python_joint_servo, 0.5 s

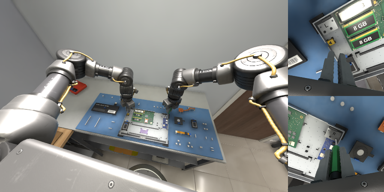R joints 101 1 -128 87 -53 13 -45, 536 -61 122, 0 0 -100, 66 -76 0, 16. L joints 91 27 -114 102 -72 0 -54, 481 228 98, -8 7 -99, -62 -79 0, 9. Torso joints 796. Base. Head 14 48. Camera 127 19 690, 65 16 -74, 24 -97 0
right.servo_j([1.761, 0.015, -2.228, 1.514, -0.927, 0.226, -0.777])
right.gripper.move(0.016)
left.servo_j([1.591, 0.472, -1.990, 1.773, -1.251, -0.003, -0.951])
left.gripper.move(0.009)
torso.move(0.796)
base.move(0.000, 0.000, 0.000)
head.move(0.243, 0.836)

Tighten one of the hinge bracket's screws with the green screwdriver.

right.servo_j([1.770, 0.009, -2.246, 1.520, -0.907, 0.230, -1.852])
right.gripper.move(0.000)
left.gripper.move(0.010)
head.move(0.241, 0.836)
